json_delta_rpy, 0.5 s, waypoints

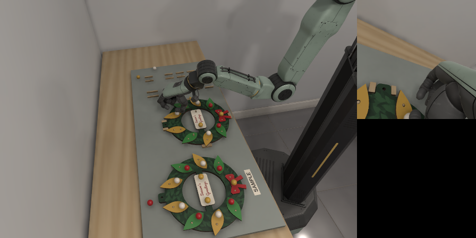R 583 195 906, 7 0 -100, 100 -3 7, 12, tips 22 34 128, 23 78 131, 8 52 89, -13 49 80. Base. Camera 310 901 1636, 23 -65 -72, -95 -30 -3

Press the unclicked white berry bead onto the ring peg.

{"arm": {"position": {"x": -0.1, "y": 0.1, "z": -8.9}, "thumb": {"thumb_x": 0.8, "thumb_y": -0.5, "thumb_z": 1.5}, "index": {"index_x": -0.3, "index_y": -0.8, "index_z": 0.0}, "middle": {"middle_x": 0.0, "middle_y": 0.0, "middle_z": -0.4}, "ring": {"ring_x": 0.0, "ring_y": 0.2, "ring_z": -0.5}}, "base": {"forward": -1.3, "left": 0.0, "turn_left": 0.0}}
